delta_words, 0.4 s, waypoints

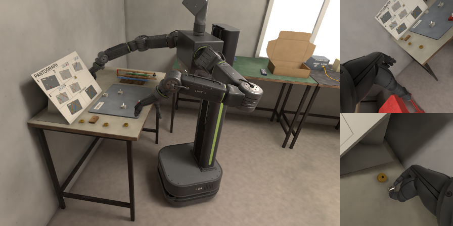R -527 679 1481, 0 100 0, -96 0 -28, 10, tips 12 23 104, 13 55 105, 5 37 62, -8 34 55, -18 33 50. L -59 506 806, 0 100 0, 97 0 -24, 81, tips 13 10 103, 18 -89 104, 3 -90 105, -11 -90 102, -24 -88 86. Base. Camera 699, 3 52 85, 100 -6 0

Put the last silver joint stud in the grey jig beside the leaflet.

R right 1 up 1 close 8t500505500i500494500m500500500r500500500l500500500 L right 0 B500500500
